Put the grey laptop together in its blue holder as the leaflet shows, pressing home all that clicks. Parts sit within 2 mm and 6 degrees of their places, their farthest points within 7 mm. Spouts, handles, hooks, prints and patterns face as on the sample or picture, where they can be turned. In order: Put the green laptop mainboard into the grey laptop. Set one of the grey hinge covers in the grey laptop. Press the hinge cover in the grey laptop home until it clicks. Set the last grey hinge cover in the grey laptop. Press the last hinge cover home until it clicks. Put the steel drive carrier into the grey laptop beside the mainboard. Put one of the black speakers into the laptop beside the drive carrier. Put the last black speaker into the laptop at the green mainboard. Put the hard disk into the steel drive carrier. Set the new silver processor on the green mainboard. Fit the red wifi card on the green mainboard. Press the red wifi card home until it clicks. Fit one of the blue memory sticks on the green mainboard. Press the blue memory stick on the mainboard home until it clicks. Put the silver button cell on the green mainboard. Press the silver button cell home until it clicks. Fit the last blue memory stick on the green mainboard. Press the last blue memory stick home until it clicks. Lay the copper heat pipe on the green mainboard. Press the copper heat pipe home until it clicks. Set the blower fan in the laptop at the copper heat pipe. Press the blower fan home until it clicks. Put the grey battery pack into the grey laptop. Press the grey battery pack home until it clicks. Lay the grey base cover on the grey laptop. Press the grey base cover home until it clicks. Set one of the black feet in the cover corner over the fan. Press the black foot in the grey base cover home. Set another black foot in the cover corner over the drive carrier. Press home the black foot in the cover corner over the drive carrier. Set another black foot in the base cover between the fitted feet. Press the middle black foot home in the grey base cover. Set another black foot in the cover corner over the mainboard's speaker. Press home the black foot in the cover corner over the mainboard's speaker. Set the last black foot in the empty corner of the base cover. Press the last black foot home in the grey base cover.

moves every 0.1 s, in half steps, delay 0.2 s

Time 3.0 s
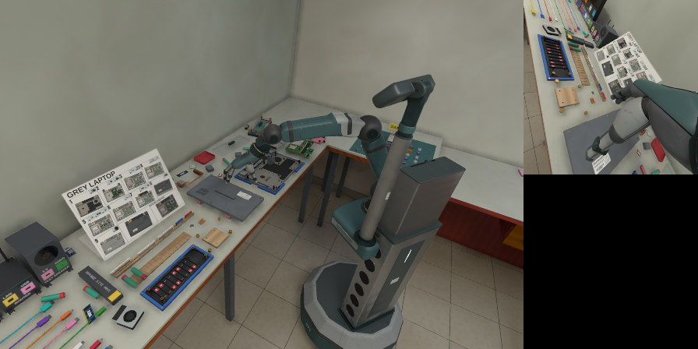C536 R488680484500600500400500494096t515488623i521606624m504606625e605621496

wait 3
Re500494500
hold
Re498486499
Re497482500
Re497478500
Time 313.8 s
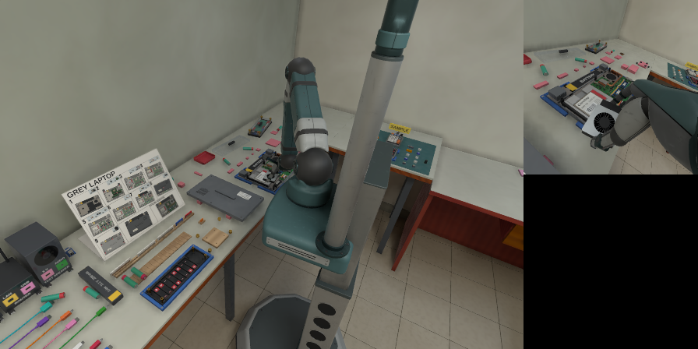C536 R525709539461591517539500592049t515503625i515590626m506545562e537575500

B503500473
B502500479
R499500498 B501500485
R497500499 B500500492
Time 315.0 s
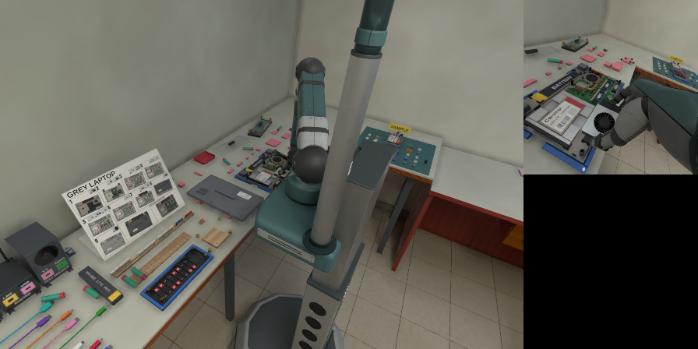C536 R537709549463591521551501586049t515503625i515590626m506545562e545575503

R499498606
R498498604
R498498604498500501500
R500498603498502501500
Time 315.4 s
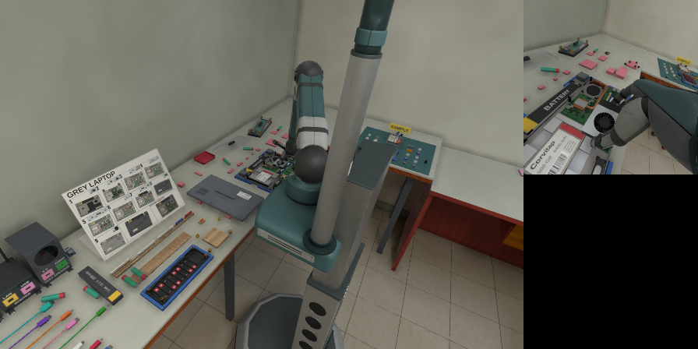C536 R537709571462590520551502586049t515503625i515590626m506545562e544578506

R500500603499502503500
R500506603
R499516601
R500536586501502502500
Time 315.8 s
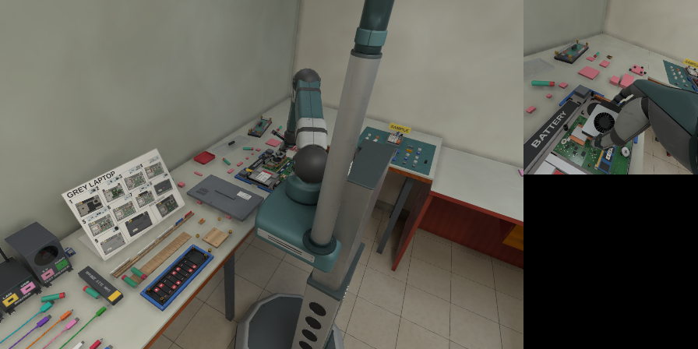C536 R536709594461590519552505585049t515503625i515590626m506545562e544586510

R500552565
R501554536
R501544514
R503526503
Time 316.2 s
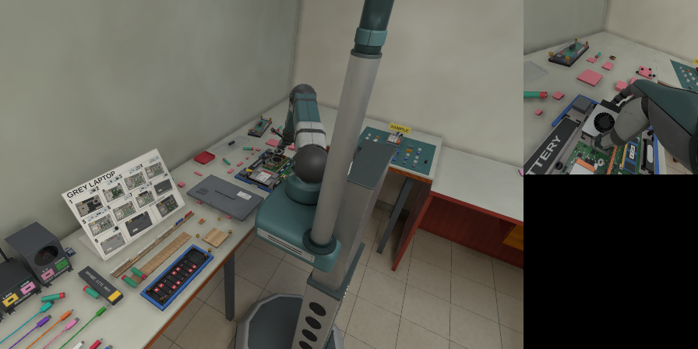C536 R535718610461590518552506585049t515503625i515590626m506545562e544602516

R502508499500500500500
hold
hold
hold
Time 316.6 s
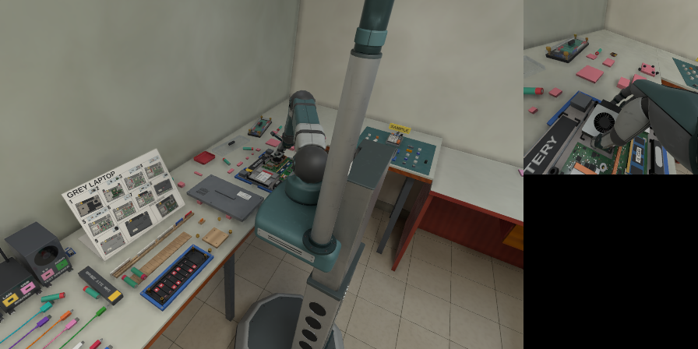C536 R536722611461590518552505585049t515503625i515590626m506545562e544608517

R500500500
R500506500
R502516499
R502520499
R501518497
R500514500502500499500
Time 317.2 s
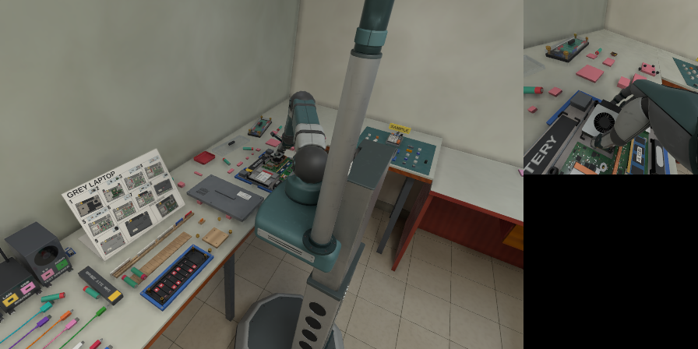C536 R536724611461590519552505585049t515503625i515590626m506545562e544610517

R500512500
R500510500
hold
R499506498
